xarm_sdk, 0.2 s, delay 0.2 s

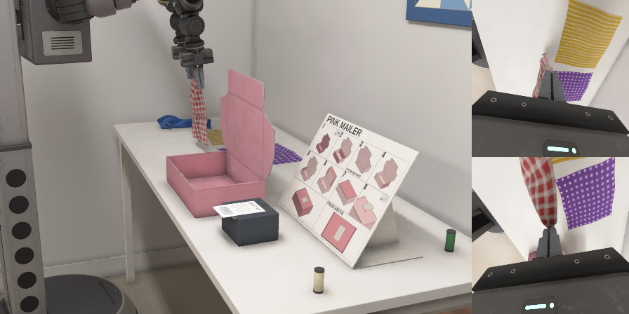R 529 -122 1050, 13 -3 -99, 96 -25 14, 2. L 584 78 1049, 13 -4 -99, 96 -26 14, 2. Base. Camera -376 -2002 1412, 47 84 -29, 87 -49 1
right.set_servo_cartesian([529.0, -121.7, 1049.9, 172.2, -0.3, 75.2])
right.set_gripper_position(13)
left.set_servo_cartesian([583.6, 78.5, 1049.4, 172.1, 0.1, 74.9])
left.set_gripper_position(14)
base.move(0.0, 0.0, 0.0)

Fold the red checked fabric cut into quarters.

right.set_servo_cartesian([515.9, -118.5, 1049.5, 172.2, -0.1, 75.9])
right.set_gripper_position(22)
left.set_servo_cartesian([567.2, 82.1, 1048.9, 172.3, 0.0, 75.7])
left.set_gripper_position(23)
